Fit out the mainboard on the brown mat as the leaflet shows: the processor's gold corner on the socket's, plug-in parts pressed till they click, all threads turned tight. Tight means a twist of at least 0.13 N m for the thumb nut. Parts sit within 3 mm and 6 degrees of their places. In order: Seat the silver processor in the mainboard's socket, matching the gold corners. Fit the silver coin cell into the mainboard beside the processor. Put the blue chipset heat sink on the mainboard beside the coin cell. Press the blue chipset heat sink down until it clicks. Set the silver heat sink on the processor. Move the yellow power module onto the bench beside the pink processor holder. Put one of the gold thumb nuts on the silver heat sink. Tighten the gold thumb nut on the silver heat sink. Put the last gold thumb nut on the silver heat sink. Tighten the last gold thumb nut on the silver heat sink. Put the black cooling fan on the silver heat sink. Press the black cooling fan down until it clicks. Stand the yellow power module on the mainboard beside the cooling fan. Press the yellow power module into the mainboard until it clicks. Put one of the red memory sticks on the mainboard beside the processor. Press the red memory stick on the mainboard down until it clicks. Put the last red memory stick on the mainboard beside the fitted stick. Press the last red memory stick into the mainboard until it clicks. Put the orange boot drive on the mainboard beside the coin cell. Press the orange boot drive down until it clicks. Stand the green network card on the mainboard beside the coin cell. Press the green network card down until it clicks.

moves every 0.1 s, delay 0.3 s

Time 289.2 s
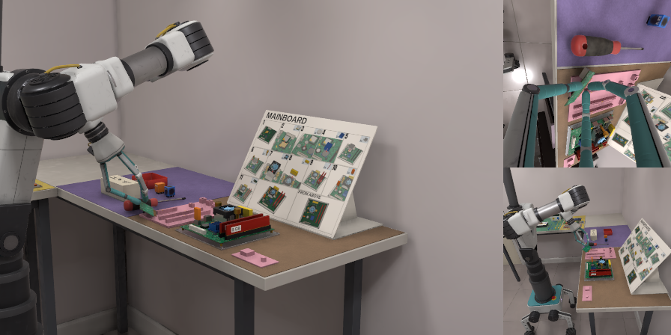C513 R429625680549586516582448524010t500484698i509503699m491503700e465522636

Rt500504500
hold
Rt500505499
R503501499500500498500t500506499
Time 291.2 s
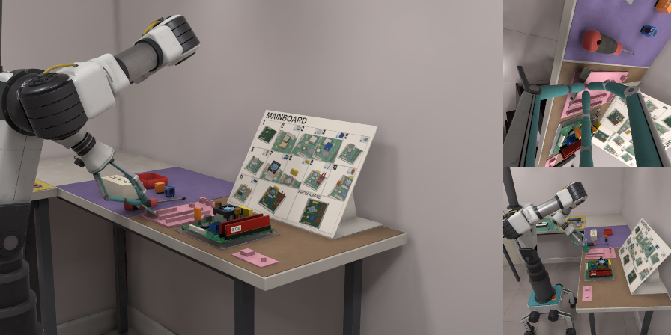C513 R428625677560574531566432533007t500488697i509503699m491503700e455519642

hold
hold
hold
R502501499t500501500
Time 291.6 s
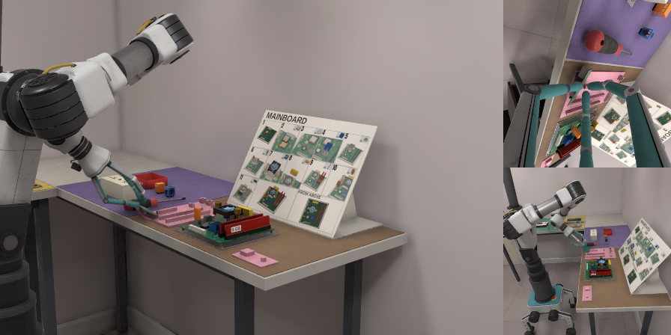C513 R427625676562571534562429534009t500485698i509503699m491503700e452518644

R501500499
R500500498t500502500
R498499498
R497499497
R496500497t500501500
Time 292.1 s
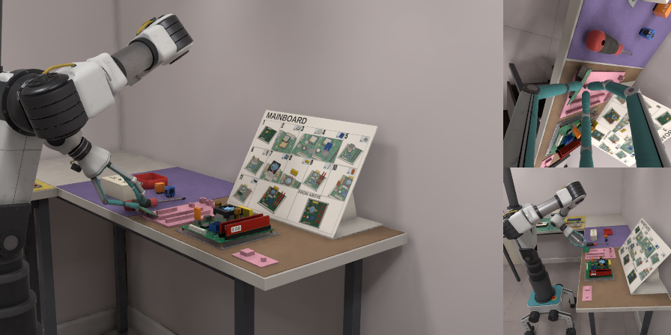C513 R427625676562570534562429534010t500483698i509503699m491503700e452519644

R495503498
R493507498
R494510500t500499500i503502500m497502500
R495510500t500499501i504503500m496504500
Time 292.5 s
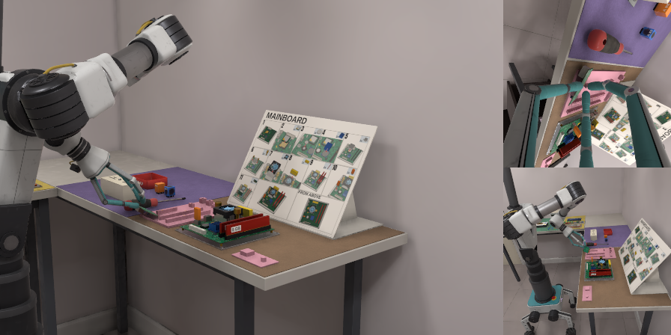C513 R427625675562570534561429534009t500485698i509503699m491503700e451519644

R497507500i503503500
R497504500t500501501i502502500
Rm500501500
Ri500501500m500501500
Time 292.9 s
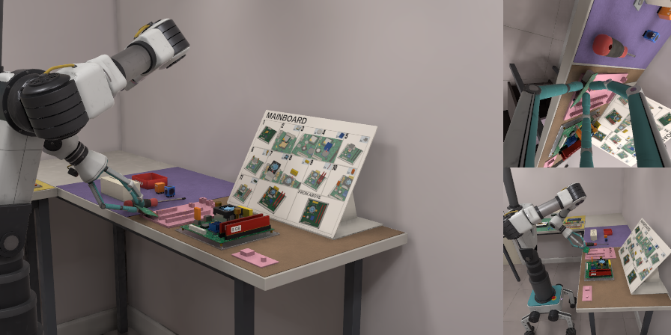C513 R426628675563570534561429534015t500484699i512505699m488505700e449521646

R499500500
hold
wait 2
R501499500
R503499500
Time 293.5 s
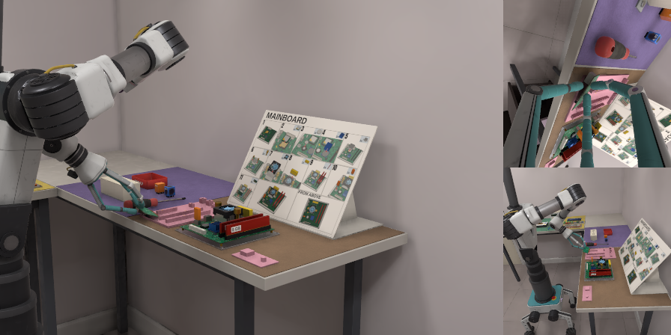C513 R425629675563570534561429534016t500486699i512507699m488507700e448522647

R505500501
R506501502
R506501503
R506501503
R504500504
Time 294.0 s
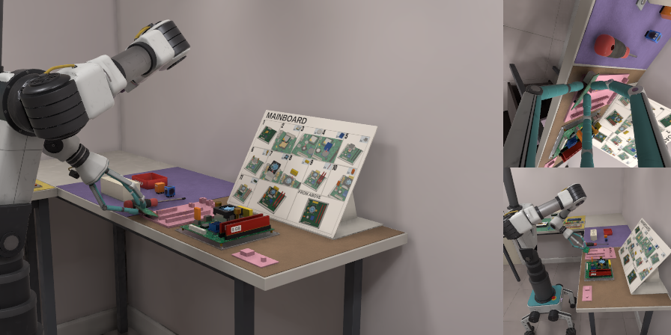C513 R427629675563570534561429534016t500486699i512507699m488507700e449522646

R503499504
R502496503
R501494502
R501493502
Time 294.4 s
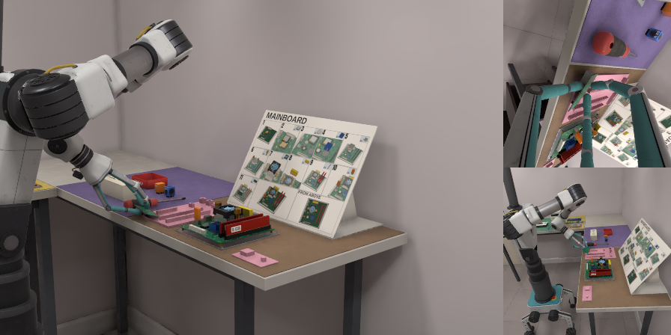C513 R429630676563570534561429534016t500486699i512507699m488507700e451522645

R501494501
R500495501
hold
hold
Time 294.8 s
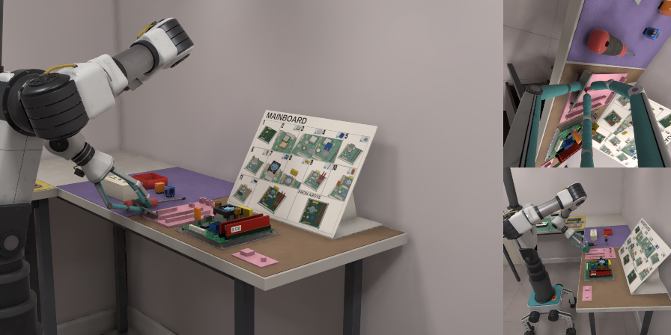C513 R429629677563570534561429534016t500485699i512507699m488507700e452521645

Rt500502500i498499500m503499500
Rt500505500i496498500m505497500
hold
Rt500505500i496498500m504497500
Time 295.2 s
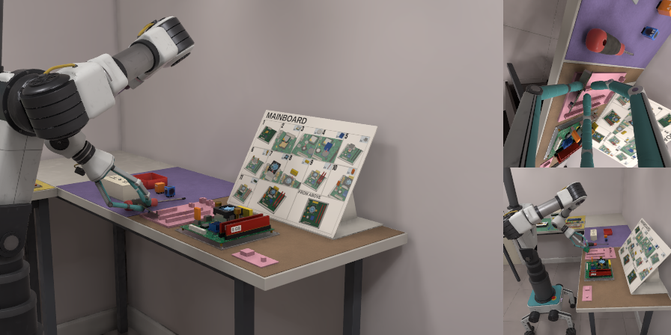C513 R430628677563570534561429534016t500485699i512507699m488507700e452520644

Rt500505500i496498500m505497500
Rt500505500i496498500
Rt500500499i496497500m501500500
Rt500502499i499499500m502498499
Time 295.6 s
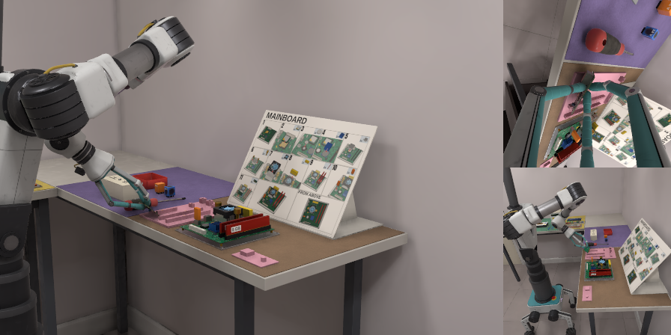C513 R430628677563570534561429534005t500491700i508505699m493504700e452520644

Rt500508497i492495496m510494495
Rt500515495i485491492m517490492
Rt500518493i479487489m522487489
Ri481488490
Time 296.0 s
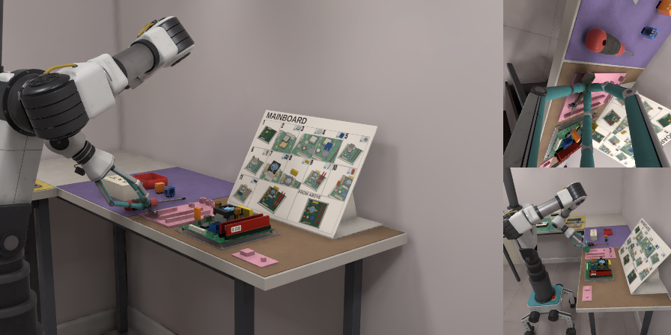C513 R430628677563570534561429534002t500492700i506504700m494504700e452520644

hold
hold
hold
R498497500
R498495499
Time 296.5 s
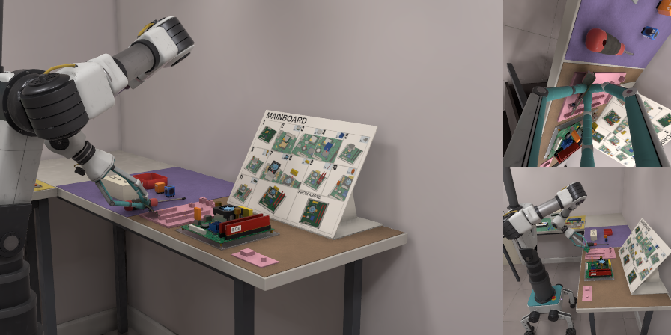C513 R430628677563570534561429534000t500494699i504503699m496503699e452520644

R498493499
R498490499
R498488499
R498486499
R498485499
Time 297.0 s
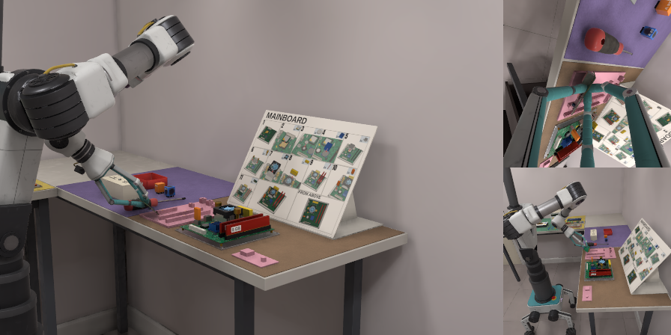C513 R429627677563570534561429534000t500494699i504503699m496503699e452519644

R498484500
R498484500
R498488500
hold
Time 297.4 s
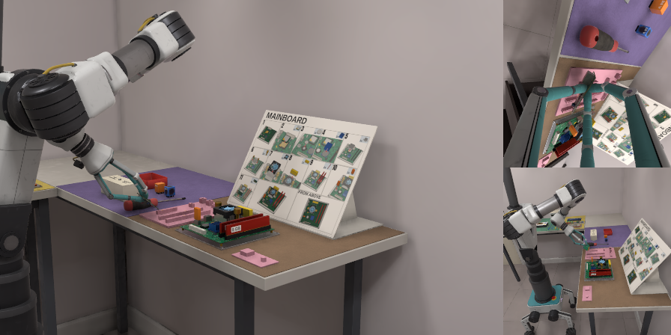C513 R429623677562570534561429534000t500494699i504503699m496503699e453517642

hold
hold
hold
R503494497499499501500
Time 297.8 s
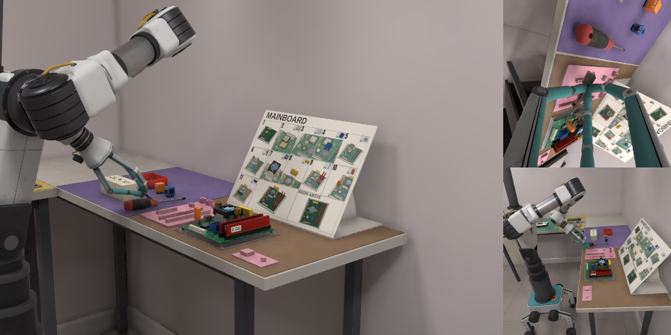C513 R429619677562570534561429534000t500494699i504503699m496503699e453514641

R508489493497499503500
R520488483494498508500
R531490472490497514500
R542493461487495519500
R549494454485494522500
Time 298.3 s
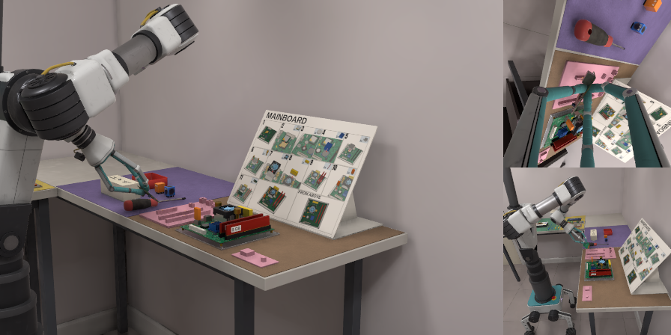C513 R430618676561572534562430536000t500494699i504503699m496503699e455513639

R552494451484493524500
R553494450484493525500
R554495451484492525500
R553496452485492525500e536531379
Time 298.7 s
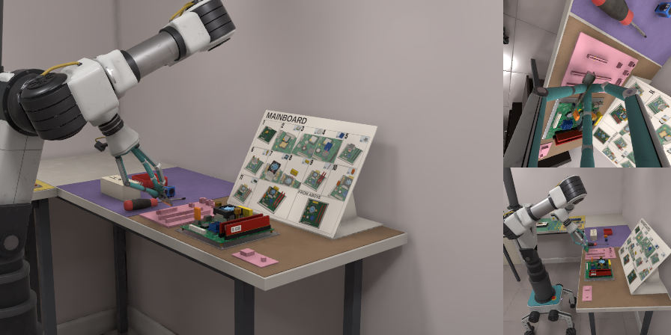C513 R443617663544586525572450548000t500494699i504503699m496503699e477510617

R549496456487492523500
R543497462489493521500
R530503473492495515500
R517509484495497509500
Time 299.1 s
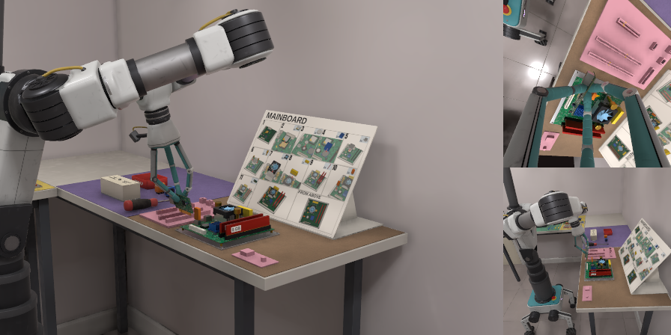C513 R459616647517598511577480560000t500494699i504503699m496503699e497516577

R507509492
hold
hold
hold
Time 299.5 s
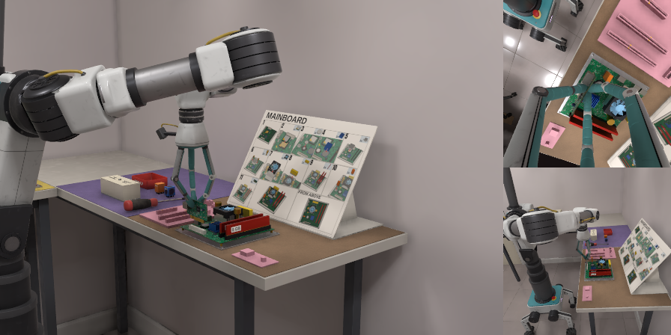C513 R467618638501600503576498565000t500494699i504503699m496503699e500524557

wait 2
R498501501
R497503501499500500500
R497505501
R497505501499500499500
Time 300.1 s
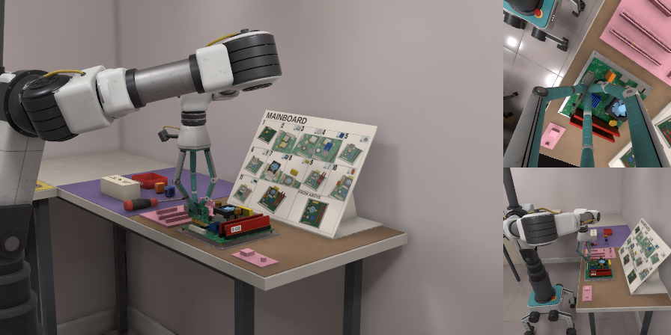C513 R468619638500600502576498565000t500494699i504503699m496503699e500526556

R498505501
R498505501
R499506501
R499506500500501500500
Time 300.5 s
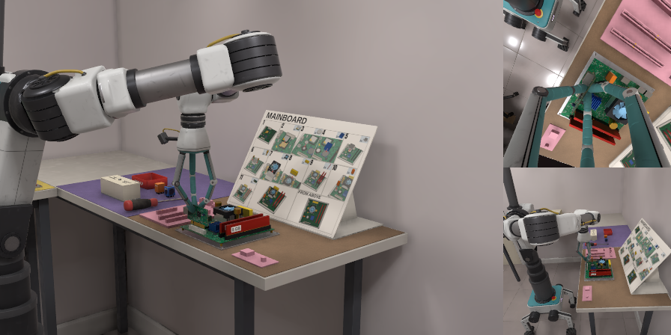C513 R467620638501600501576499566000t500494699i504503699m496503699e501526558

R499505500
R499507500
hold
hold
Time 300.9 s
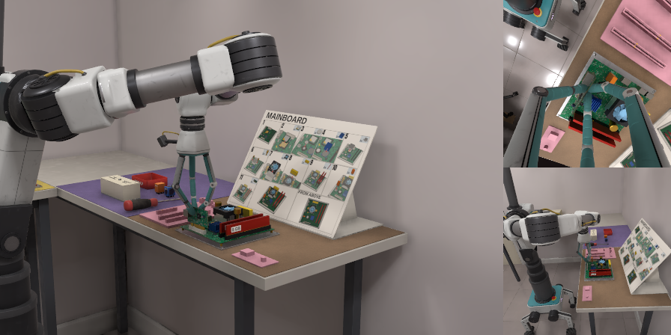C513 R467622638501600501576498565000t500494699i504503699m496503699e501527559

hold
hold
R500500500t500512496i485491494m515490493
R500499501t500504499i495497498m505497498
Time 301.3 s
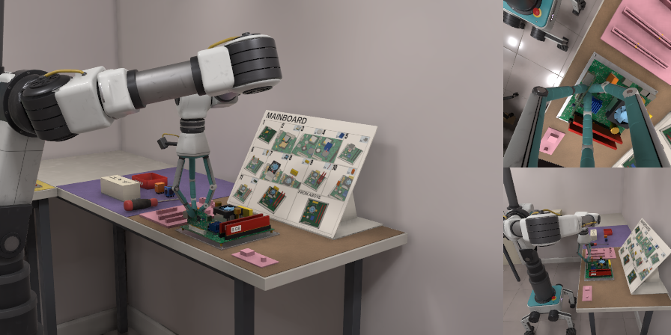C513 R467623638501600501576499565000t500494699i504503699m497503699e501527559

Rt500499500i501500500m499500500
Rt500499500i501501500m499501500
Rt500499500i501501500m499501500
Rt500499500i502501500m498501500
Rt500495500i505502500m494503500
Rt500492500i506503500m493504500
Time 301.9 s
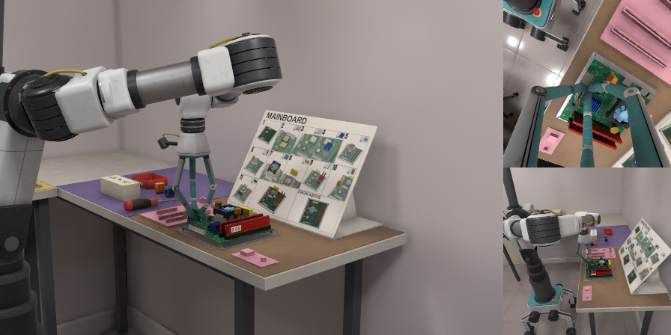C513 R468623638501600501576499565003t500491699i506504699m495504700e501527559

Rm494503500
Rt500498500i503502500
R499498500
R499492500
R499486500e498494495
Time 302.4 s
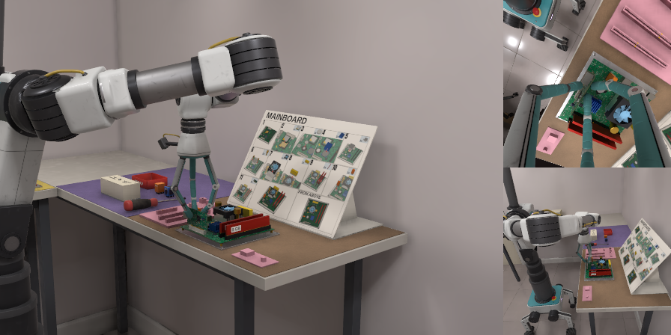C513 R468623638501600501576499565017t500484700i512507699m488508699e501527559

R498482500e497490495
R498481499t500498500i501501500m498500500e497491494
R498486496e498496492
R498491492499500500500t500499500i501500500
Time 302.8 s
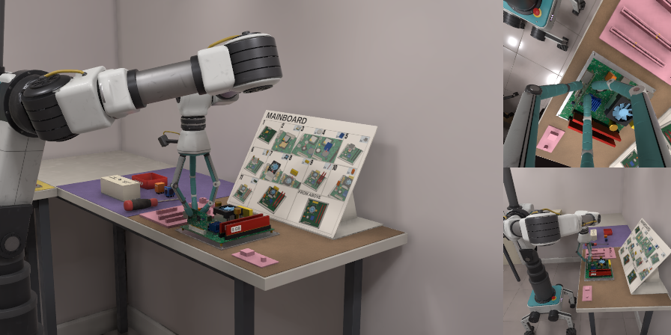C513 R468621638501600501576499565019t500484699i514508699m487508700e501527559

R498496489
R498498488499500501500
hold
hold
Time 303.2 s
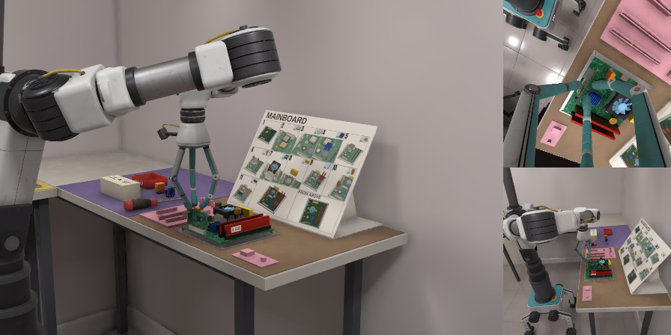C513 R468617637501600501576499565022t500482699i515509699m485508700e500524557

R499502498
R498506499
R498509500
R498510500
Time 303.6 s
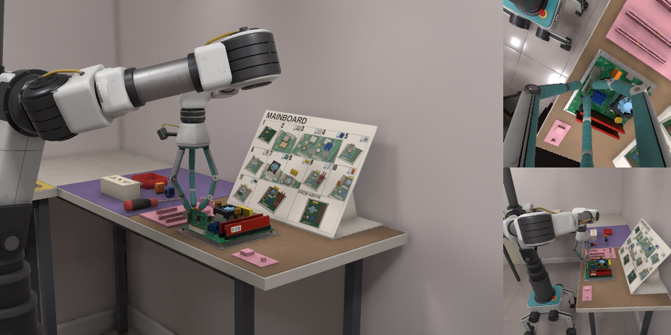C513 R468617634500600500576500565022t500483699i515508699m485508700e500525554

R498512500
R499514500i501501501
R499514499m501501502
hold
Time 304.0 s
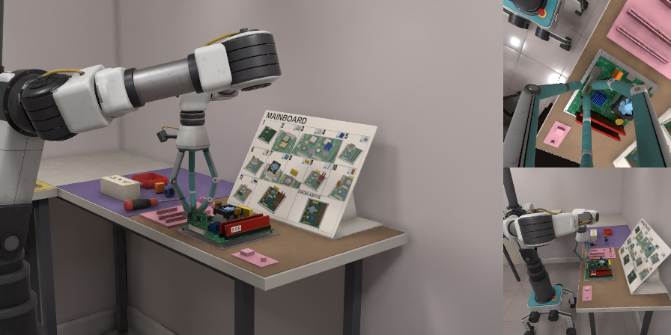C513 R467618634500600501576499565021t500483699i514508698m484508698e500525554

Ri502502503m502503503
Ri502503503
Ri503503504
Rm502504504
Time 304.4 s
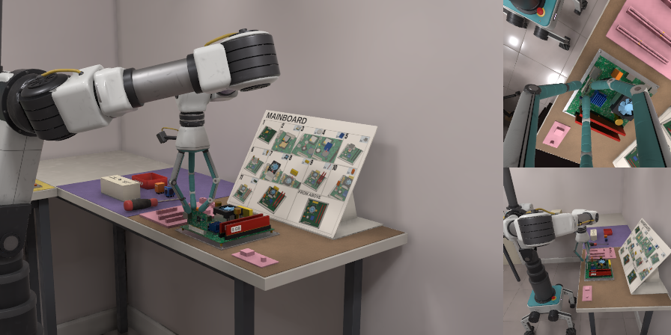C513 R468619634501600501576499565021t500483699i514507698m484507698e500526555

R499511499t500496500i507506504m498506504
R499504499i508507504m498507504
R499493500i509507504m497507504
R498480501500502500500i509507504m496507504
R498469503502505498500t500499500i510507503m493507503e495486493
R495465504505513495500t500493500i507503499m492504499e494481490
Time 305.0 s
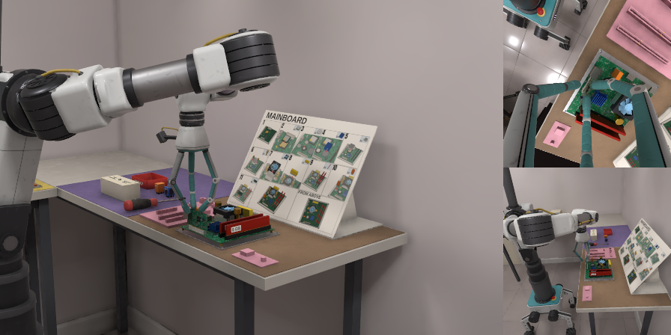C513 R467619634501600501576499565024t500479699i514508698m485508699e500526554

R493470507509521492500t500488500i507503498m490503498e494481491
R492479510513528491500t500484500i509504498m487504498e494483493
R492485512516531490500t500487500i509504499m489504499
R492488513518533491500i506503499m493503499
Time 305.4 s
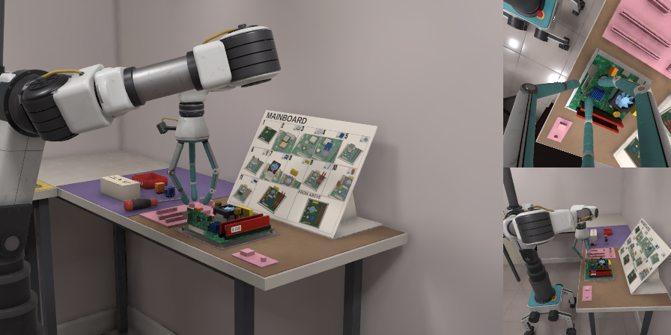C513 R468612635502600502579497561040t500477700i525516702m479516702e499522553

R492489513520533492500
R492490513522533493500
R492490513523532494500
R492490513524532496500
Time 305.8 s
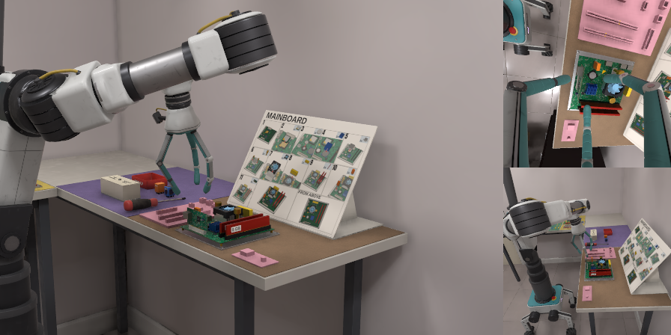C513 R466606639515598515593481532068t500459700i535520700m465520700e498517553

R492491513525531497500e497490514
R492492513525529498500e498491518
R492492512525526499500e498493519
R493493510521522500500
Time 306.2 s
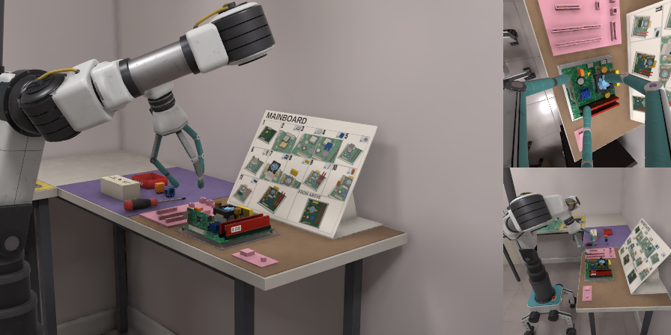C513 R465603644530591530595471492070t500459700i536521700m464521700e496513556

R495495508517517500500
R497497505511510500500
R497498503506505500500
hold
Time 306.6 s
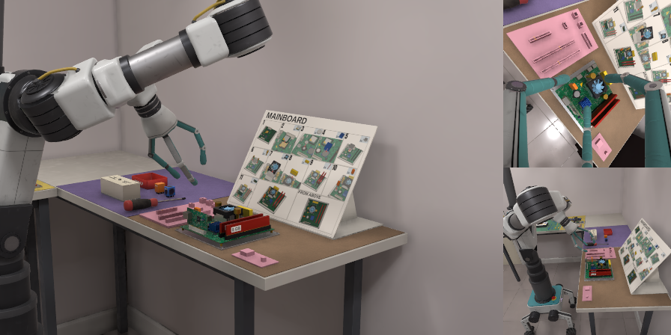C513 R464600649542581542588477458070t500459700i536521700m464521700e495510563

hold
hold
hold
hold
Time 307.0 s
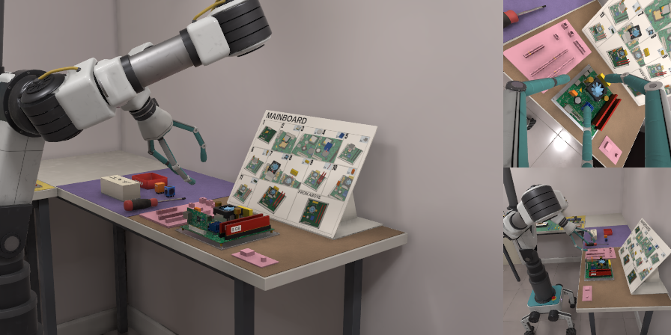C513 R464599650545577545583482448070t500459700i536521700m464521700e495510566

hold
hold
hold
hold
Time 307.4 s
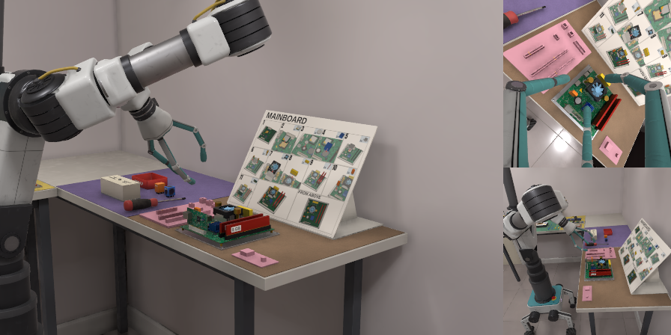C513 R464599650545577546583482448070t500459700i536521700m464521700e495510566

hold
hold
hold
hold
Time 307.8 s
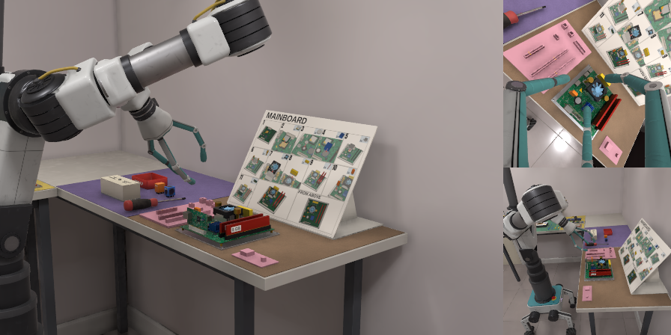C513 R464599650545577546583482448070t500459700i536521700m464521700e495510566

done
